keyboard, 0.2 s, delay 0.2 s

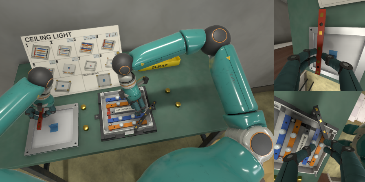R 3 643 375, 18 97 -14, 60 -22 -77, 20, tips 0 -19 145, 12 19 147, -12 18 146. L -388 657 350, -37 93 -7, 91 38 18, 8, tips 0 12 144, 12 -12 146, -12 -13 146. Base. Camera 738, 1 81 59, 100 -1 0

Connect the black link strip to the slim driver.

R> d5 f7 s3 k2 q3 z2 middle 0 -2 0 L> x8
